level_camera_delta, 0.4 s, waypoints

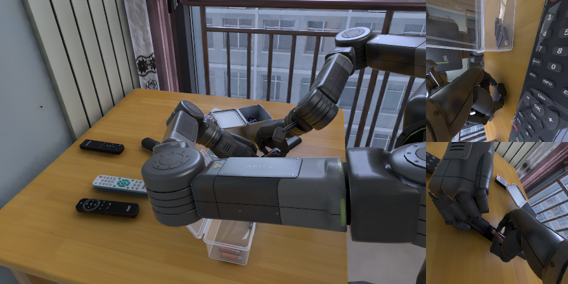R 129 561 713, -1 100 6, -66 -5 75, 5, tips 17 32 106, 18 60 107, 7 44 67, -10 41 60, -21 41 54. L 70 560 666, 49 76 43, -66 0 75, 17, tips 12 -26 123, 15 -70 125, 6 -45 63, -10 -43 56, -22 -41 51. Base. Camera 573, -3 58 82, 100 5 0

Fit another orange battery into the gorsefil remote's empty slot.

R500488501501501499503t500497501i499505501m500500501r500500501l500500501 L499506499500500501485t507462483i507538483m500501500r500501500l500500500 B500500500
